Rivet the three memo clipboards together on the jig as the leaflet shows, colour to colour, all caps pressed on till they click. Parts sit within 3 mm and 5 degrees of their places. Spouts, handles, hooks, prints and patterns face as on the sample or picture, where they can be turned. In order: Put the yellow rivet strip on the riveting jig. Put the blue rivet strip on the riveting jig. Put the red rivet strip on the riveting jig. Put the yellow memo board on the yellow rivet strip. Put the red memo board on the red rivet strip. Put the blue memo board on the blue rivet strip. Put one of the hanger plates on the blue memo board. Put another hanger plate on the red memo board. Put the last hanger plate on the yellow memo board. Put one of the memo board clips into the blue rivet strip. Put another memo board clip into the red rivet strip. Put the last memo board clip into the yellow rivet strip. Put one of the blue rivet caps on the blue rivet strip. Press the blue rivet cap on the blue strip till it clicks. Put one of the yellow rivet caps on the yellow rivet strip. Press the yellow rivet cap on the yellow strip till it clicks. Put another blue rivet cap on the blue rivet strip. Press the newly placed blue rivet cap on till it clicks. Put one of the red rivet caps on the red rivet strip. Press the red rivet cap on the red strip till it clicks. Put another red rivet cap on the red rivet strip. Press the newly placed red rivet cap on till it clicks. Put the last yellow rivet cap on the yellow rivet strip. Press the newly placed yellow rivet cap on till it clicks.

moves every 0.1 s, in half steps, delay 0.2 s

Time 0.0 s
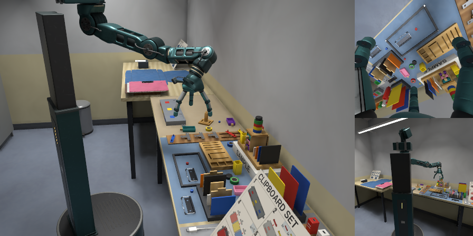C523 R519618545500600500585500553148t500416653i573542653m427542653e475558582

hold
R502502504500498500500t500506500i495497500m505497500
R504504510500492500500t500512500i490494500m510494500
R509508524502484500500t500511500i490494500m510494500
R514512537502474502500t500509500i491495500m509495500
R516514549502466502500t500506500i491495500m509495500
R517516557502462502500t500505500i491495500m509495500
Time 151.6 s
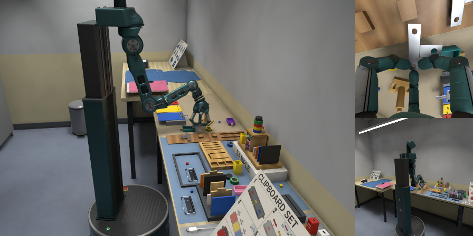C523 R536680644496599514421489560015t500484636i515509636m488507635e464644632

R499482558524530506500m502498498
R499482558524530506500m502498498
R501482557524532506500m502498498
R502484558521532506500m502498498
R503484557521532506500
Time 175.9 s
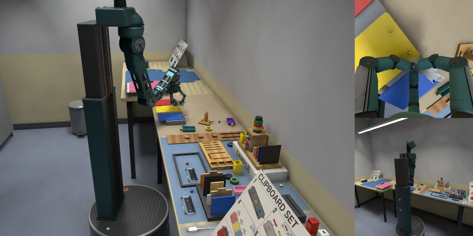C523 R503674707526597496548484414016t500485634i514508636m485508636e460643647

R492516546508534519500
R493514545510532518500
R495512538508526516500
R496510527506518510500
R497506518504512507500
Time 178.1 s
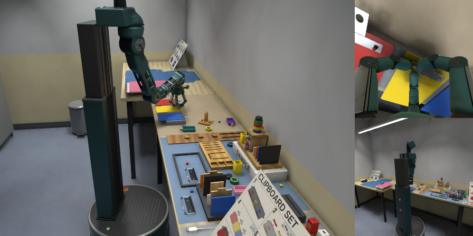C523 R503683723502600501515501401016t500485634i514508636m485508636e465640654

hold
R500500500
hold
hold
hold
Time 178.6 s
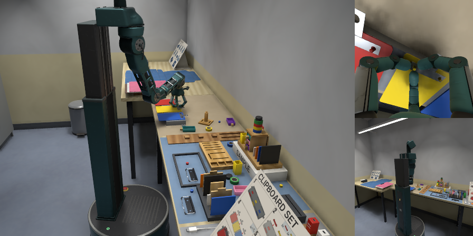C523 R503684722502600501515501401016t500485634i514508636m485508636e465640653

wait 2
R500498500m502499498
Rt500498501i500500499m500500499
Rt500494502i504502500m496502500
Rt500492502i507504501m494503501
Rt500493501m494503501
hold
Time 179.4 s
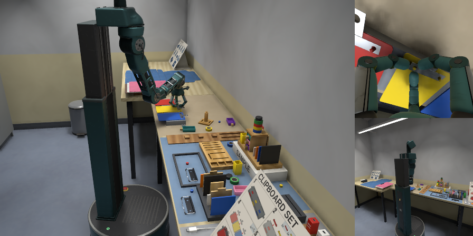C523 R503684722502600501515501401024t500479636i517510636m482510636e465640653

hold
R500494500t500499500i501501500m499501500
R500486497t500494500i506503500m494503500
R503478487500498497500t500494500
R506474469498494494500
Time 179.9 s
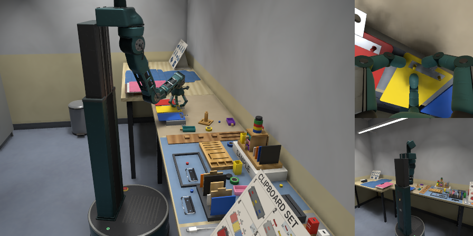C523 R503683722502600501515501401035t500474636i522513637m478513636e465640653

R512472443495490491500
R519474419494486487500
R521480404492482484500
R521484394489480481500
R520486390491480479500
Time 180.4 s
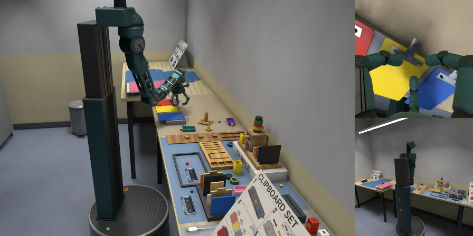C523 R507676704513599498526494404045t500469636i527515637m473515636e462643646

R520486387489480478500
R520488387488480479500
R520492387486480477500
R521494388486482477500
R520496387484482477500
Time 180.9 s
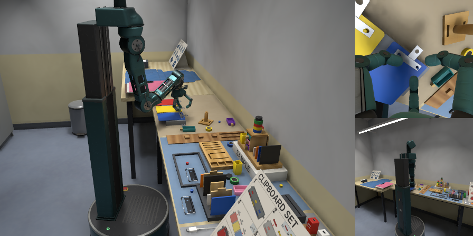C523 R513672674533594494541479411045t500469636i527515637m473515636e453646633

R520500387484482477500
R519502385482482479500
R516502385479482478500
R512504386478482480500
R506506386476482481500
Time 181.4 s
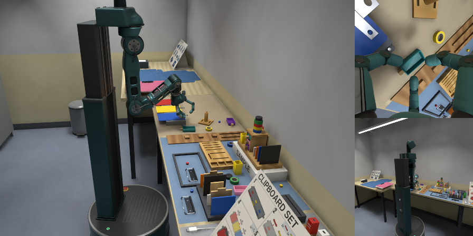C523 R518672648551585488548461421045t500469636i527515637m473515636e441647626

R500506385476484484500
R492506384474484485500
R483508386473484489500
R475510388471482493500
R466510390472482497500
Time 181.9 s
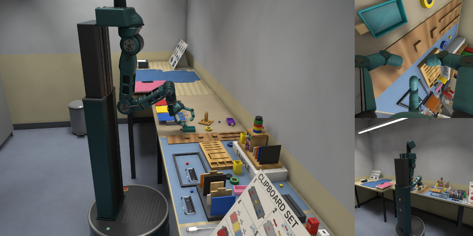C523 R517673618565574481552439440045t500469636i527515637m473515636e430645630

R454512395473484502500
R447512399473484505500
R438514404474484509500
R429514408476484515500
R422516416479484518500
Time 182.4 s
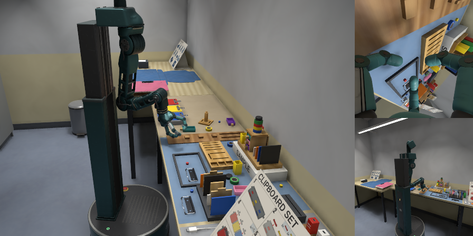C523 R505675591567570476561429464045t500469636i527515637m473515636e430645639

R418518420483482520500
R413520424485482523500
R410520429488482523500
R406520435491482523500
R403522437495482525500
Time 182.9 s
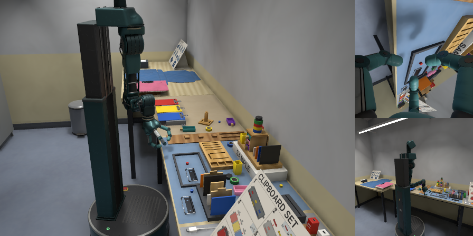C523 R483680572559577476576437486045t500469636i527515637m473515636e438645640

R403522440498482525500
R400522443498480525500
R397520445499478524500
R397520448501478523500
R397518448502476522500
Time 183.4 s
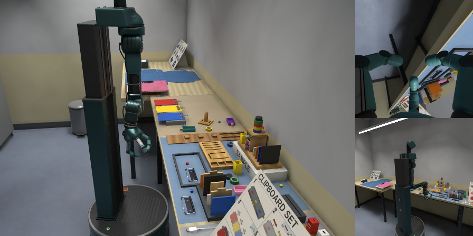C523 R455686556545588485589455504045t500469636i527515637m473515636e444647630

R395516449504476523500
R394512451504474523500
R395510452502474522500
R394506451501474520500
R394504451500474518500
